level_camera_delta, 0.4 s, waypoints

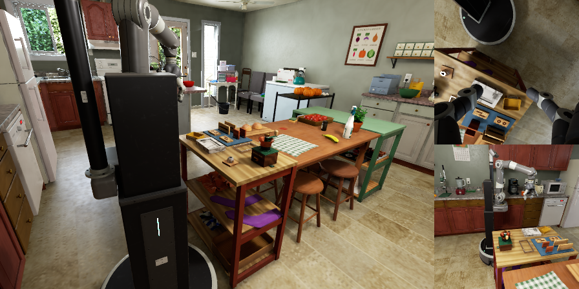R -241 219 1198, -1 100 0, -85 -1 53, 79, tips 0 -56 176, 30 125 157, 0 47 178, -30 125 157. Base. Camera 1362, 1 38 92, 100 -3 0

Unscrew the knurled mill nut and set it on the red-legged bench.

R618505495500546499482t500506500i500499500m500495500r500499500 B500500500
